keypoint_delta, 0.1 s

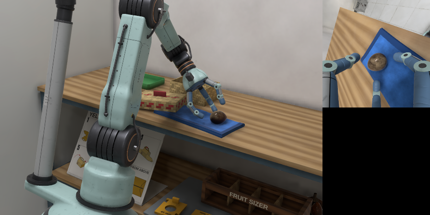R 192 477 1317, 54 70 -46, -55 71 43, 79, tips 0 -46 146, 41 25 147, -42 25 147. Base. Camera 536, 1 34 94, 100 -4 0

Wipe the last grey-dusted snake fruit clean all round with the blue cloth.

R529477487465561515446515530t500500500i499500500m502498500 B500500500
